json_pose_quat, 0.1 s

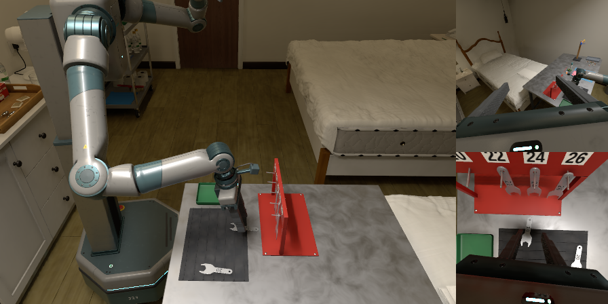R 486 -559 51, 26 -3 -97, -28 -96 -4, 51. L 555 33 610, 51 -78 -35, -83 -56 4, 128. Camera 332 -1286 833, 12 81 -57, 99 -15 0
{"right": {"position": [0.486, -0.559, 0.051], "rotation": [0.002, -0.981, 0.142, -0.131], "gripper": 0.051}, "left": {"position": [0.555, 0.033, 0.610], "rotation": [0.280, 0.731, -0.376, 0.496], "gripper": 0.128}}

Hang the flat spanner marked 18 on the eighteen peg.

{"right": {"position": [0.471, -0.540, 0.054], "rotation": [0.005, -0.987, 0.161, 0.022]}, "left": {"rotation": [0.281, 0.730, -0.376, 0.497]}}
